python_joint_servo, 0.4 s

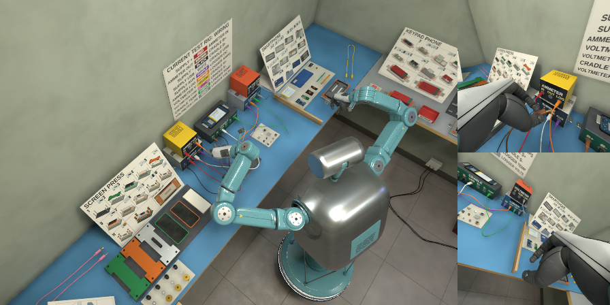R joints 152 73 -83 123 -83 99 -125, 469 -309 224, 0 4 -100, 100 -7 -1, 11, tips 15 29 124, 15 65 125, 6 44 74. L joints 135 59 -82 119 -120 109 -44, 603 328 225, 64 -16 -75, -24 -97 1, 0, tips 16 -37 123, 17 -58 124, 7 -45 62. Torso joints 92. Base. Camera -104 716 1474, 45 -29 -85, -55 -83 -1
right.servo_j([2.651, 1.268, -1.454, 2.143, -1.454, 1.723, -2.180])
right.gripper.move(0.011)
right.move_thumb(0.015, 0.029, 0.124)
right.move_index(0.015, 0.065, 0.125)
right.move_middle(0.006, 0.044, 0.074)
left.servo_j([2.353, 1.034, -1.426, 2.074, -2.096, 1.895, -0.760])
left.gripper.move(0.000)
left.move_thumb(0.016, -0.037, 0.123)
left.move_index(0.017, -0.058, 0.124)
left.move_middle(0.007, -0.045, 0.062)
torso.move(0.092)
base.move(0.000, 0.000, 0.000)

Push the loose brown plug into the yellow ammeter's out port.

right.servo_j([2.651, 1.268, -1.454, 2.141, -1.454, 1.723, -2.181])
right.gripper.move(0.010)
right.move_middle(0.007, 0.044, 0.074)
left.servo_j([2.448, 0.936, -1.746, 1.881, -2.085, 1.900, -0.583])
left.move_thumb(0.017, -0.048, 0.119)
left.move_index(0.018, -0.047, 0.120)
left.move_middle(0.007, -0.045, 0.063)
